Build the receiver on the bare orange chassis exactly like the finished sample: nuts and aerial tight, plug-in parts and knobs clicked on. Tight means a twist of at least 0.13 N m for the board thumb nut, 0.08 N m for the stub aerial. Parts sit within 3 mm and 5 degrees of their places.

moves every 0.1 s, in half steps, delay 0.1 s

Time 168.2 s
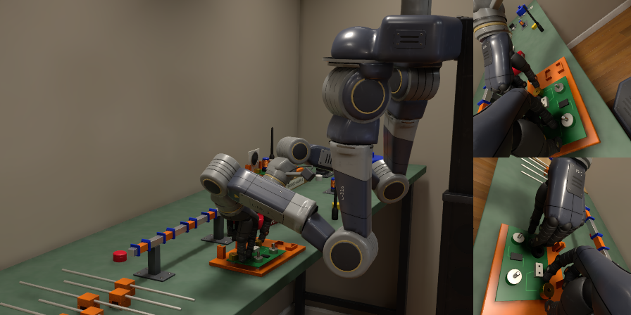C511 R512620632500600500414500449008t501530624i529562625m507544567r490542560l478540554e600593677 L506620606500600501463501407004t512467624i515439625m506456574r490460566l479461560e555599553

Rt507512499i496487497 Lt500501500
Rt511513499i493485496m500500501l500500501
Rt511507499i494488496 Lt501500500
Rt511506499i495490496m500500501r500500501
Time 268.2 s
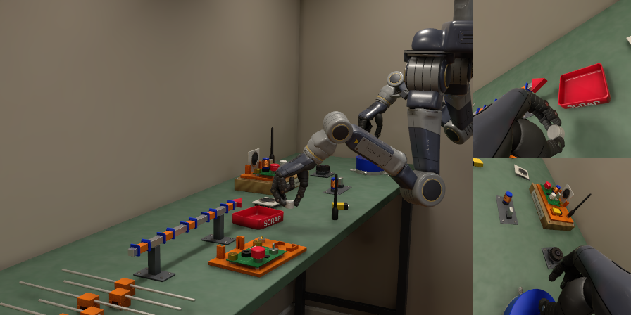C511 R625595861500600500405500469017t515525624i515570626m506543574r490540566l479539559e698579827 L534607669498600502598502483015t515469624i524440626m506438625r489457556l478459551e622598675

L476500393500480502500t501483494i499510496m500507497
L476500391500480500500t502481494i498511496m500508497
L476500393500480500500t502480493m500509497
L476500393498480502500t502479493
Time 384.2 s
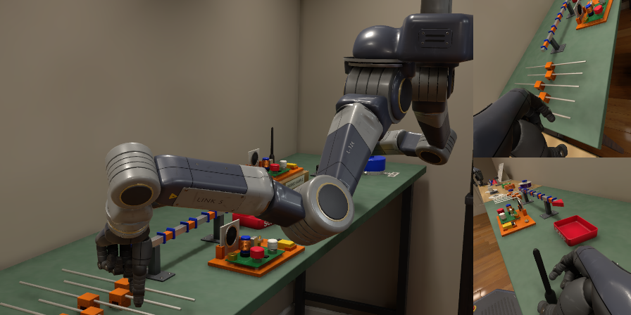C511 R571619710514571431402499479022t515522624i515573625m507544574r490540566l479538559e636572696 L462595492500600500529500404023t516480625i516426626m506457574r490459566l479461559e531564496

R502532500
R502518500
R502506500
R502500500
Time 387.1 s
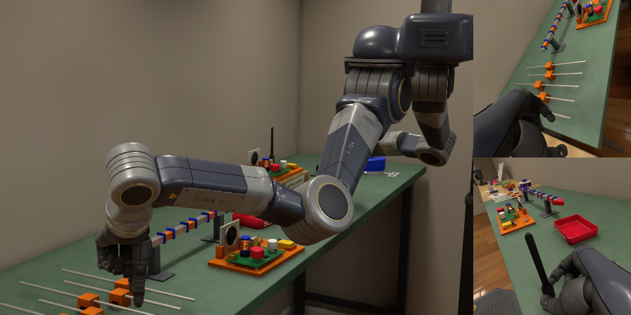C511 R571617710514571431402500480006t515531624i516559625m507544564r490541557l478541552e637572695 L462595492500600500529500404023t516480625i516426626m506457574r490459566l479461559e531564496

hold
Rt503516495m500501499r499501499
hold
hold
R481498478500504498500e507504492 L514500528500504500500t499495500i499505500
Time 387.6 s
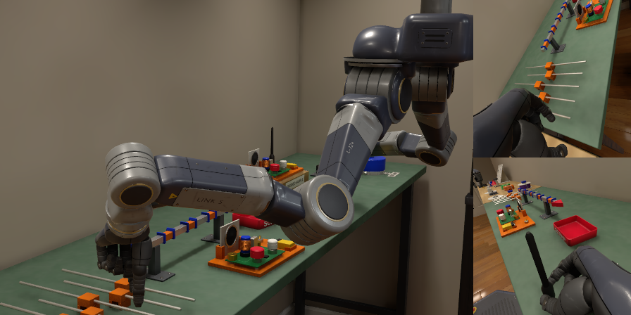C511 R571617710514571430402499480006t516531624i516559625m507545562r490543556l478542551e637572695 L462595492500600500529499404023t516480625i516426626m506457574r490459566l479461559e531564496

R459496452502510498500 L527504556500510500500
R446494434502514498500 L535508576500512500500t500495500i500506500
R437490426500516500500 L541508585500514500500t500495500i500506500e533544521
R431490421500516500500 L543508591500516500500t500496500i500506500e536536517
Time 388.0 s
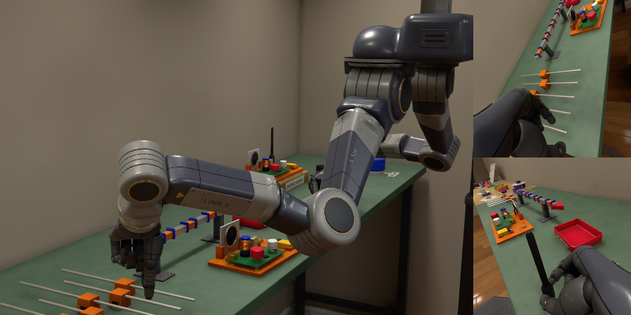C511 R561616699510571430401501488006t516531624i516559625m507545562r490543556l478542551e638578688 L468596505500600499522499402016t515475624i515431626m506457574r490459566l479461559e537573500

R433492421502518498500 L543508593502516500500t500496500i500506500e529536522
R433492421502518498500 L544508595502516500500t500495500i501507500e523538532
R431492421500518500500 L543508593502516500500i501507500e524530525
R431492419500518500500 L543508593502514500500t500496500i501506500e524522517
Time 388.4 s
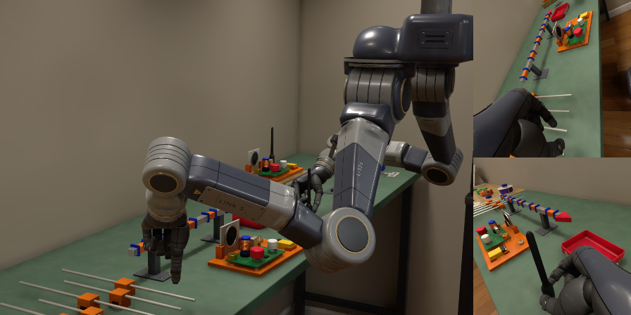C511 R545614682501571430400503501006t516531624i516559625m507545562r490543556l478542551e636585680 L477598525500600499509499400007t515469625i516439626m506457574r490459566l479461559e544581506

R433490419502516500500 L543508593502514500500t500495500e519522522
R433490421502516498500 L543508591502516500500t500495500
R433492421500518498500e472516484 L541508591502516500500t500496499i500504498
R433494421500514500500 L541508593500516500500t500498500i500500499e509516523
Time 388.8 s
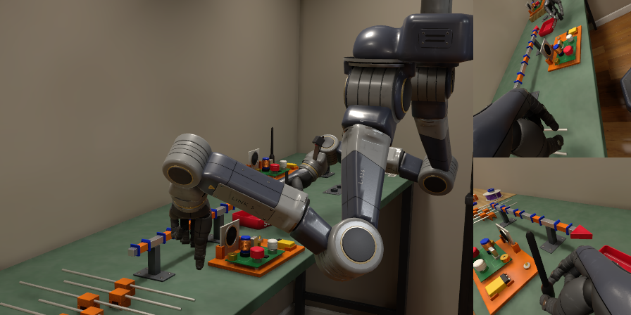C511 R529613664494572431401504513006t516531624i516559625m507545562r490543556l478542551e631589675 L486600546500600500498500400000t515464625i516444626m506457574r490459566l479461559e548586512

R437498426500510500500 L543506593500516500500e507508513
R450510441 L543508591502514500500e504512518
R469518462 L543508593502514500500
R486514483 L543508593502516500500
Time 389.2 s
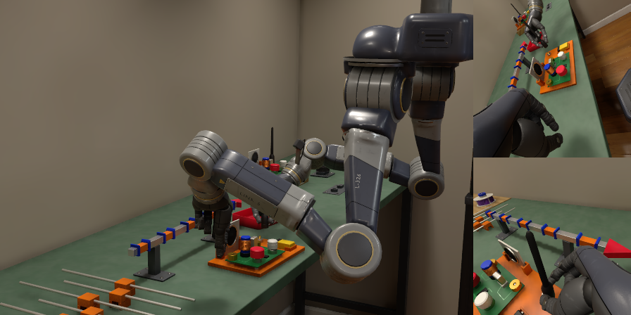C511 R516614650490572431402505519006t516531624i516559625m507545562r490543556l478542551e623591675 L495602566500600500486500401000t515463625i517444625m506457574r490459566l479461559e548589516

L543508593500516500500
L543506593500516500500
L543508591502514500500
L542510589502510502500e483504524
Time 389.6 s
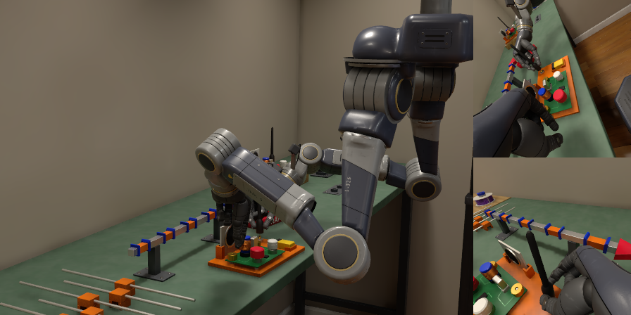C511 R515615649490572431402504519006t516531624i516559625m507545562r490543556l478542551e623591674 L505604587500600499474499403000t515463625i516444625m506457574r490459566l479461559e545591523

L539512584
L531516565502502500500
L522520542
L511514520
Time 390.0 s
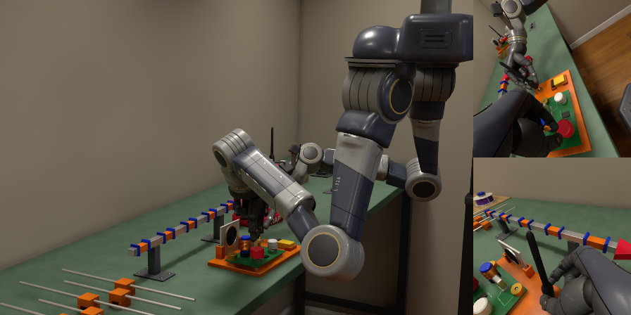C511 R515615649490572431402504519006t516531624i516559625m507545562r490543556l478542551e623591674 L512608604500600500470500405000t515463625i516444625m506457574r490459566l479461559e544592528

hold
hold
hold
hold
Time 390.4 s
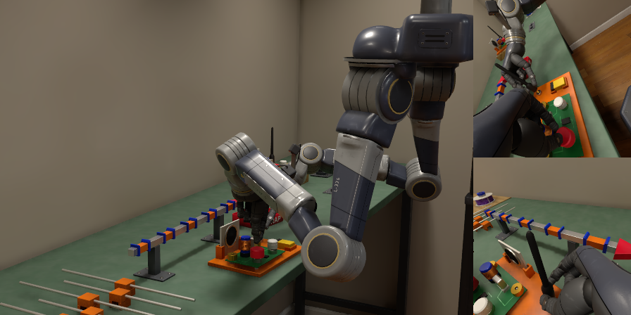C511 R515615649490572431402504519006t516531624i516559625m507545562r490543556l478542551e623591674 L513609605500600500470500404000t515463625i516444625m506457574r490459566l479461559e544593528

R502500500501502504500
R503502497502502508500
R503504497
R502506498
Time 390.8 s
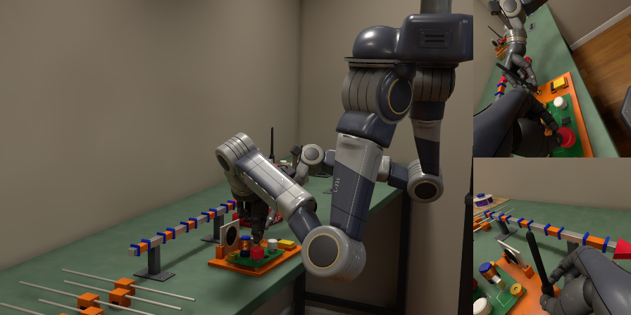C511 R515615648487572431402501520006t516531624i516559625m507545562r490543556l478542551e625592671 L513609605500600500470500404000t515463625i516444625m506457574r490459566l479461559e544593528

R502508500
R502510500
R502510500
R502506498
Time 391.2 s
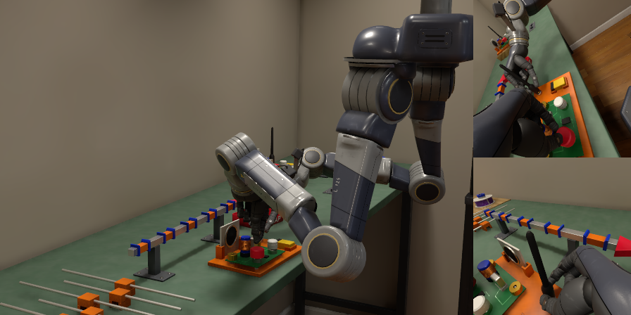C511 R515618649487572431402501520006t516531624i516559625m507545562r490543556l478542551e625592671 L513609605500600500470500404000t515463625i516444625m506457574r490459566l479461559e544593528

hold
hold
Rt502510497i501491497
Rt500502500i500498500
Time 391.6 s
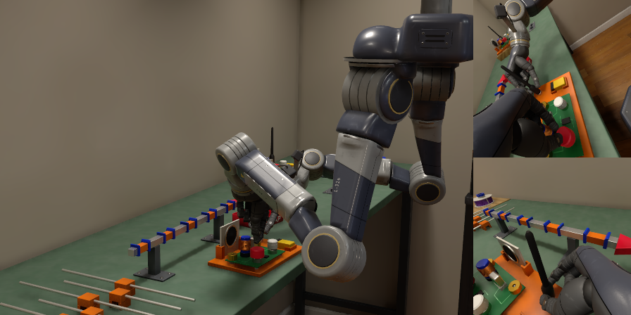C511 R515618648487572431402501520007t516531624i516560625m507545562r490543556l478542551e625593671 L513609605500600500470500404000t515463625i516444625m506457574r490459566l479461559e544593528

Rt500499500i500501500
Rt500497500i500502500
Rt500496500i500503500
Rt500494500i500508500m500500502r500499501l500499501
Ri499509500r501497503l500500503
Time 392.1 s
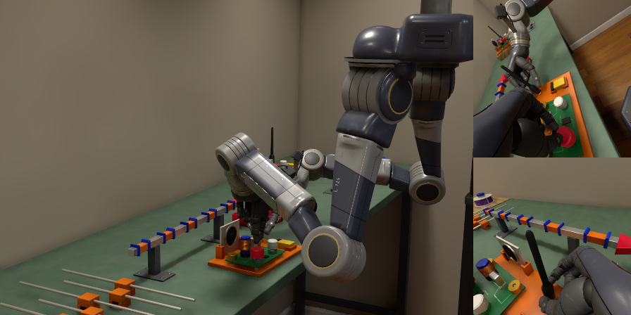C511 R515618648487572432402501520013t516527624i516564626m507545563r490542556l478542551e625593671 L513609605500600500470500404000t515463625i516444625m506457574r490459566l479461559e544593528

Rt499497500i499506500m500498507r500498506l500499504
Rm500498508r500499504l501497504
Rm500499508r500500503l501498505
R502488500m499500505r500501504
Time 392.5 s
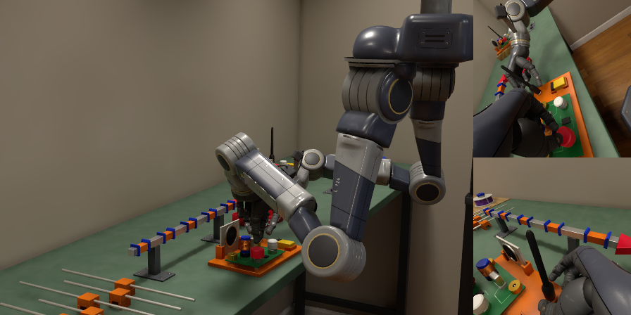C511 R515618648487572432402501520018t515524624i515570626m507543571r490540561l478539556e625593671 L513609605500600500470500404000t515463625i516444625m506457574r490459566l479461559e544593528

R502462500l501500503
R502434500r500501503
R502412500m500500501r500500502
R502408500502500500500e481476551
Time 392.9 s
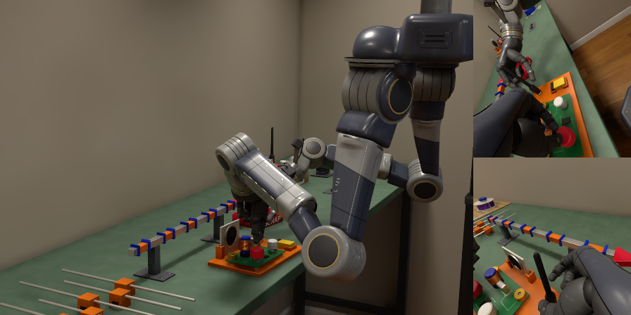C511 R515605648487572432402501520018t515523624i515570626m506543573r490541565l479539559e623591675 L513609605500600500470500404000t515463625i516444625m506457574r490459566l479461559e544593528

R502424498508494500500r500499501
R501446496517488502500
R499468496525484503500
R499484496529482502500
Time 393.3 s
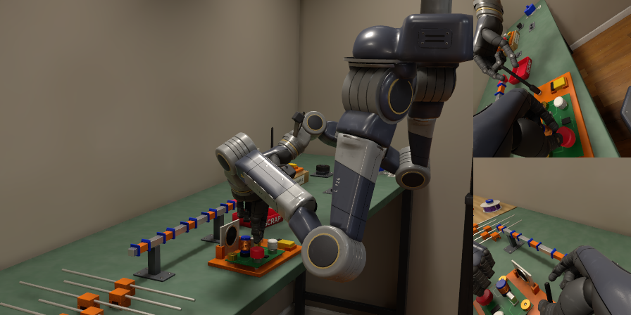C511 R515593648491580440401498513018t515523624i515570626m506543574r490540566l479539559e617584687 L513609605500600500470500404000t515463625i516444625m506457574r490459566l479461559e544593528

R501490494529482502500
R501492494529480504500
R501492494529480504500
R501490494529480502500
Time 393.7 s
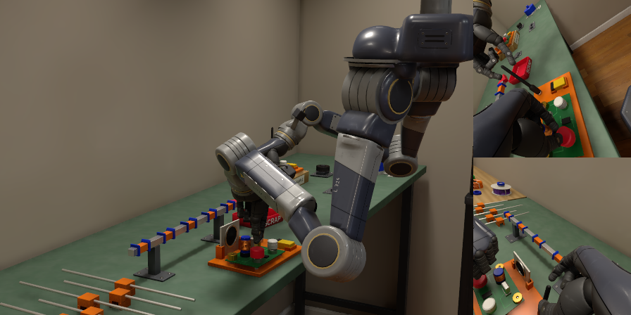C511 R515592648497591459400495497018t515523624i515570626m506543574r490540566l479539559e610578695 L513609605500600500470500404000t515463625i516444625m506457574r490459566l479461559e544593528

R501490496531482501500
R503492495531482503500e467462528
R503492493529480504500
R503492493529480502500
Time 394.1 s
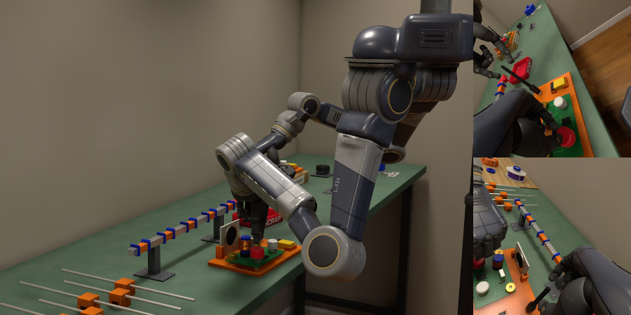C511 R515590648500598481402496481018t515523624i515570626m506543574r490540566l479539559e603570701 L513609605500600500470500404000t515463625i516444625m506457574r490459566l479461559e544592528

R503494493531480501500
R503504493527484502500
R501524494515490501500
R502532498504496501500
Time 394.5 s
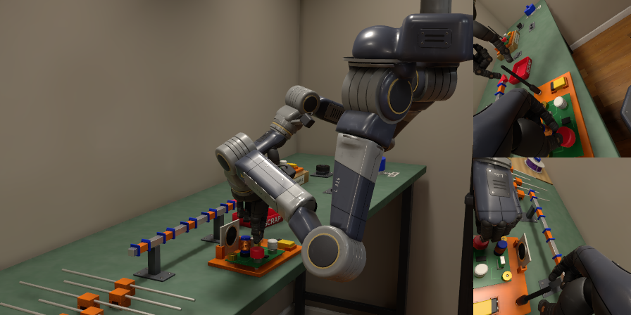C511 R515592648500600500405500470018t515523624i515570626m506543574r490540566l479539559e598566702 L513609605500600500470500404000t515463625i516444625m506457574r490459566l479461559e544593528

R504520499
hold
hold
hold
L500510500
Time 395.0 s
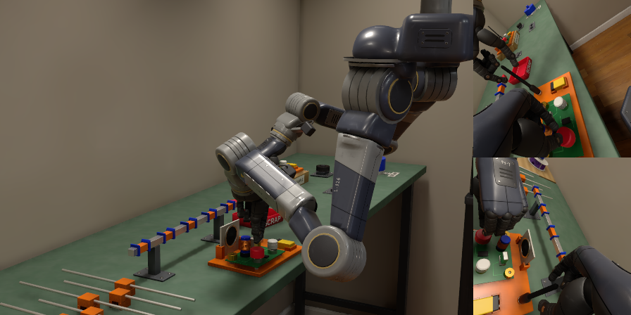C511 R515595648500600500405500469018t515523624i515570626m506543574r490540566l479539559e599567702 L513609605500600500470500404000t515463625i516444625m506457574r490459566l479461559e544593528

L500518500
L502512498
hold
L502500500
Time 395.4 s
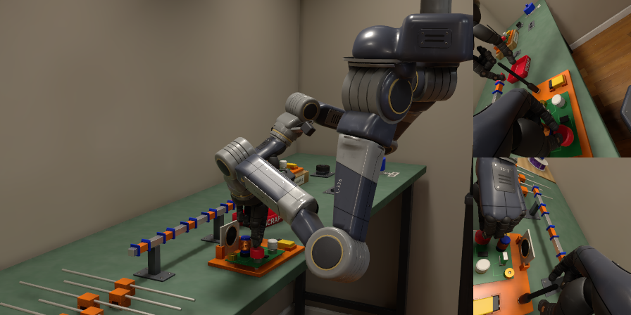C511 R515595648500600500405500469018t515523624i515570626m506543574r490540566l479539559e599567702 L512611605500600500470500404000t515463625i516444625m506457574r490459566l479461559e546593529

hold
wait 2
L502502500
L502508500
L502512498
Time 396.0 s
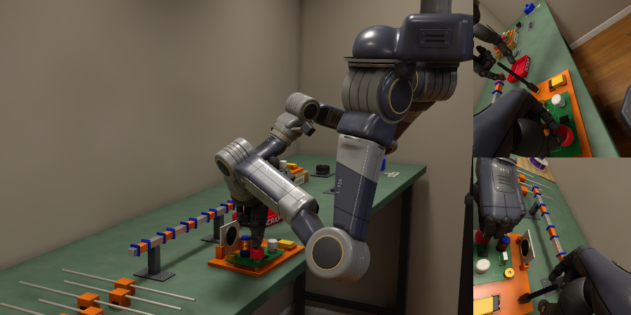C511 R515595648500600500405500469018t515523624i515570626m506543574r490540566l479539559e599567702 L512612605500600500470500405000t515463625i516444625m506457574r490459566l479461559e547593529

L502512498
L502516500
L500520500t500499500
L500522500t501494499i500504499m500500499r500500499l500500499
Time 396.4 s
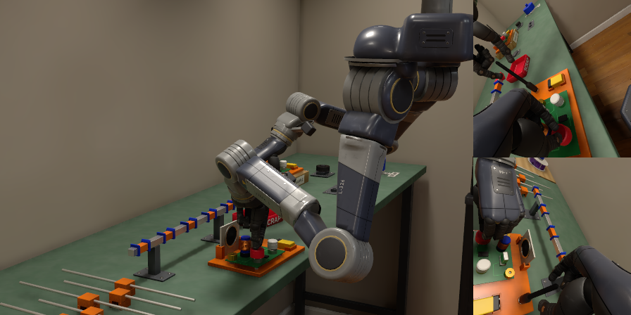C511 R516594647500600500405500469018t515523624i515570626m506543574r490540566l479539559e599567702 L513613605500600501471500404000t515462624i516444625m506457574r490459566l479461559e547593529

L500524500t501489497i501509497m501500497r500500497l500500497
Lt502486495i502513495
Lt502489496i502508497m500500497r500500497
Lt500504501i499495502m500500502r500500502l500500502
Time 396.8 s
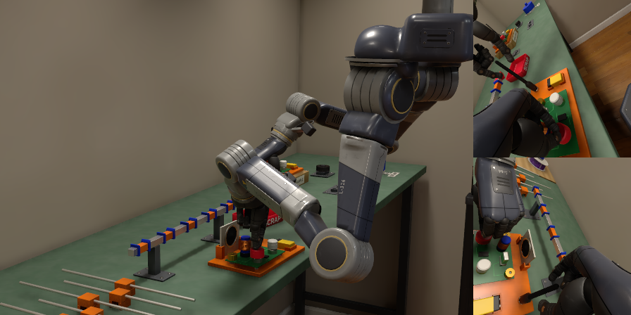C511 R515595647500600500405500469018t515523624i515570626m506543574r490540566l479539559e599567702 L512613604499600500471500404000t515459623i517448623m507457571r490459563l479461557e547593529

Lt500505502m500500503r500500502l500500502
Lt501506502
L501524504t501505502r500500502l500500502
R498500500502500500500 Lt501505502i499495502
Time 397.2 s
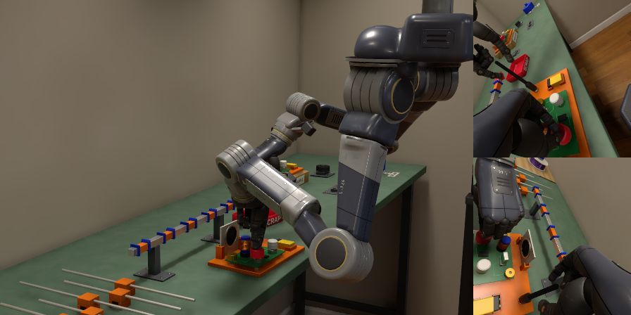C511 R516595647500600500405500469018t515523624i515570626m506543574r490540566l479539559e599567702 L513613605500600500470500404000t514461624i517447624m507457574r490459565l478461558e547593529

hold
Li499494502
Lt502505501
Li499493501
Li499492502
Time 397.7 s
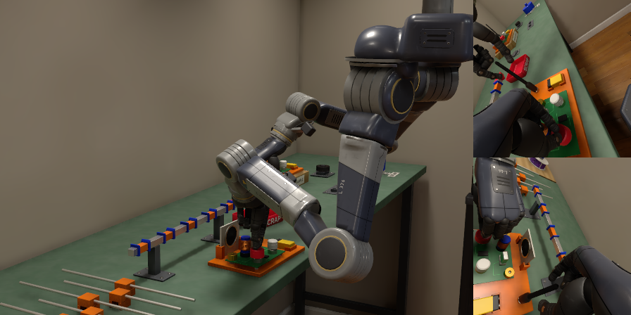C511 R515595648500600500405500469018t515523624i515570626m506543574r490540566l479539559e599567702 L513613605499600500470500404000t514462624i517447625m507457574r490459566l478461560e547594529

Lt502505502i499491502
hold
Li498490502
R498500498 Lt502506502i498490502
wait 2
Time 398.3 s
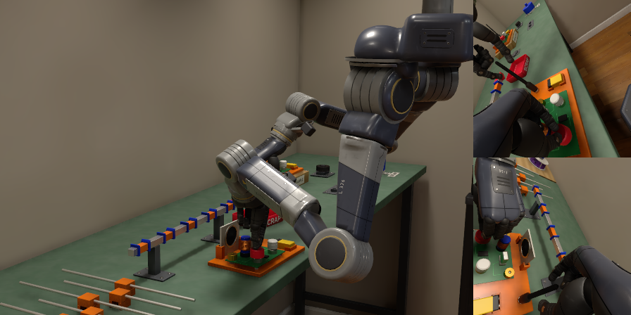C511 R515595647500600500405500469018t515523624i515570626m506543574r490540566l479539559e598567702 L513613605499600500470500404000t515462624i516444625m507456574r490459566l478461560e547593529

Lt502507502
Rt500504500i500495500 Li498491503
Rt500505500i500494500
Ri500494500
Rt500504500i500493500
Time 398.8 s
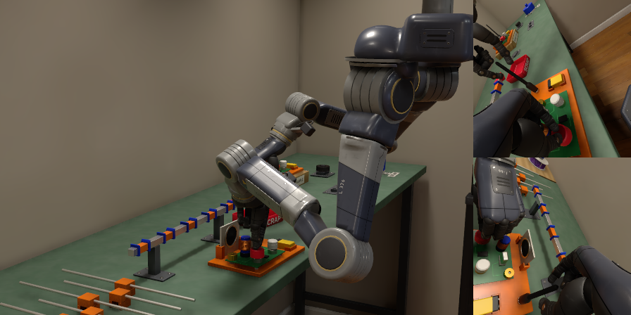C511 R515595647500600500405500469011t515528624i515565626m506543574r490540566l479539559e598567702 L513612605500600501470501405000t515463624i516446625m507456574r490459566l478461560e547594529

R500500500t500504500i500493500 Li498489502
Rt500504500i501493499
Rt500504500i501493499 Li498488502
Rt500504500i501494500
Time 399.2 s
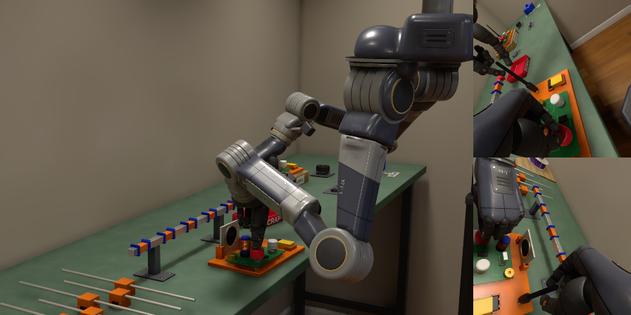C511 R515595647500600500405500469003t515532624i516557625m506543574r490540566l479539559e598567702 L513612605500600501470501404000t515462624i516445625m507456574r490459566l478461560e547594529

Rt500504500i499500500 Li498488502
Rt500504500i500501500 Lt503507502
Rt500504500
Rt500501499i501497499
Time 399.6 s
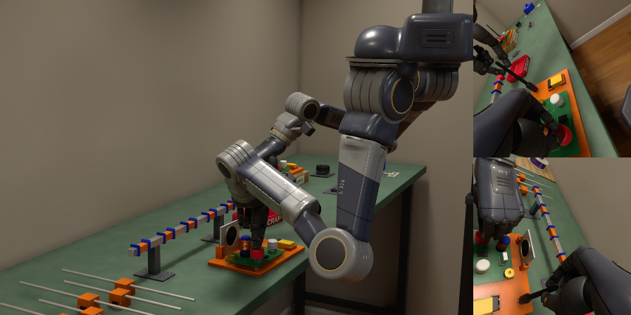C511 R515595647500600500405500469000t515536624i516557626m506543574r490540566l479539559e598567702 L513613605500600501470500404000t515462624i516443625m507456574r490459566l478461560e547594529

Rt500506498i501490497m500500499r500500499 Lt503508502i498489503
Rt501512496i502485495m500500497r500500497l500500497
Ri502487495
Rm500500497r500500497l501500497
Rt501512496m500500497r500500497l501501498
Ri502487496m500500497l501501498
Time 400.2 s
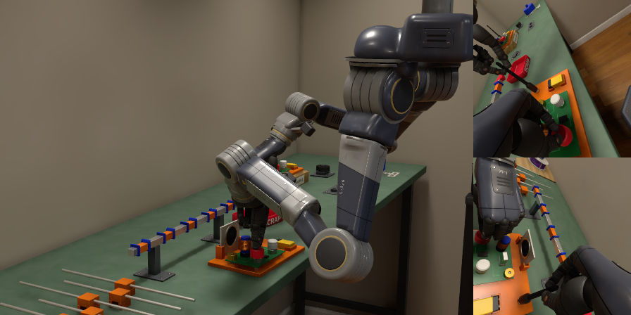C511 R515595647500600500405500469000t515537624i516555625m506543570r490540562l479539556e598567702 L513612605500600501470501405000t515463624i516445626m507456574r490459566l478461560e547594529

Ri502487495m500500497r500500497l500500498 Li498487502
Rt501512496m500500497r500500497l500500498
Rt501513495i502486494m500500497l500500498
Rm500500497r500501497l500501498
Rt501514495m500500497
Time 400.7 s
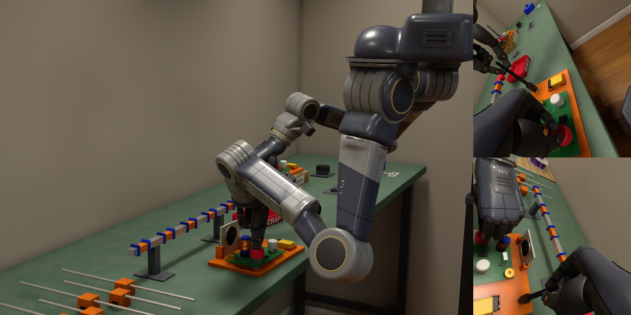C511 R515595647500600500405500469000t515537624i516555625m506544565r490540558l479540552e598567702 L513613605500600501470501405000t515462624i516444625m507456574r490459566l478461560e547594529

Rl500501499
Ri503485494m500501498r499501499l500501499
hold
Rt502515495m500501499r500502499
Ri502484494
hold
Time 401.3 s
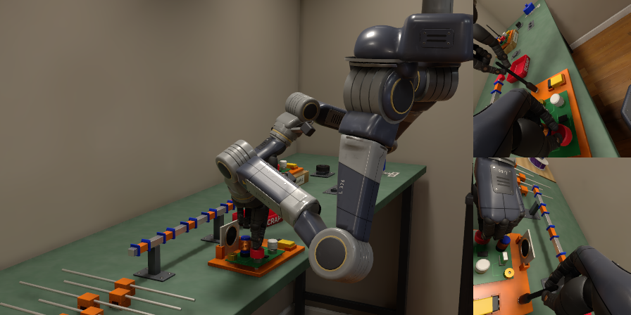C511 R515595647500600500405500469000t516537624i516555626m506545563r490543556l478541551e598567702 L513613605500600501470501405000t515462624i516444625m507456574r490459566l478461560e547594529

Rt501515494i502483493 Lt503508502i498487503
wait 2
Rt501509497i501491497m500500501r500500501l500500501
Rt500496500i500504500m500500502r500499502l500499502
Rt499496500i501505500m500500503r500499503 Lt503508503
Rt495497500i504503500m500500503l501499502
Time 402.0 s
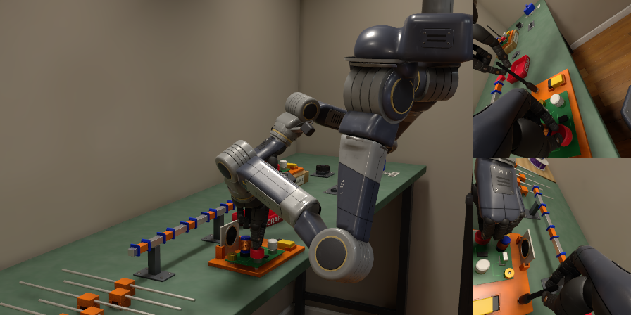C511 R515595647500600500405500469002t515535624i516557625m506545565r490542558l478541553e598567702 L513612605500600501470501405000t515463624i516444625m507456574r490459566l478461560e547594529

Rt492501500i507500500r500500502
Rt491504500i508496500m500500502l501500502 Lt503509502
Rt495505500i506495500r500500501 Li498488502
Rt502508499i501492498m500500502r500500501 Li501507499
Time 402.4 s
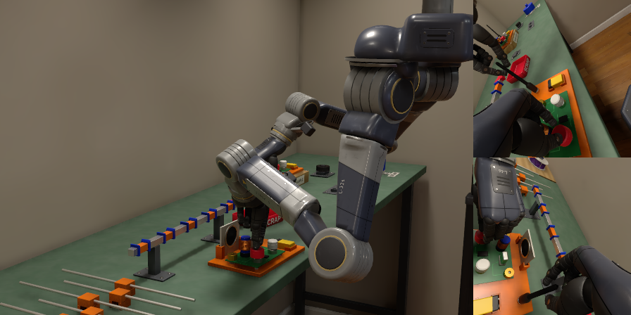C511 R515595648500600500405500469000t506536624i525556626m506545567r491542560l479540555e598567702 L513612605499600500470500404004t515463625i514432628m507456574r490459566l478461560e547593529

Rt510513498i496487496r500500501 Li501511498
Rt513516496i494483494l500500501 Lt503508501
Rt514509498i496489496r500500501 Li501505498
Rt513510497i497489496
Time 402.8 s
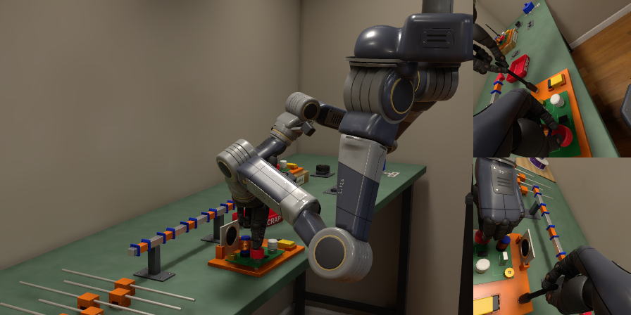C511 R515594647500600500405500469000t508540624i521552626m506545569r491542561l479540556e598567702 L513613605499600500470500404000t515464624i516442626m507456574r490459566l478461560e547593529

Rt514512496i499490495m500500501 Lt503507502i500502499
Rt513513495i498488494 Li500503499
Rt513515494i498486493
Rt512516493i498485493 Lt503506502
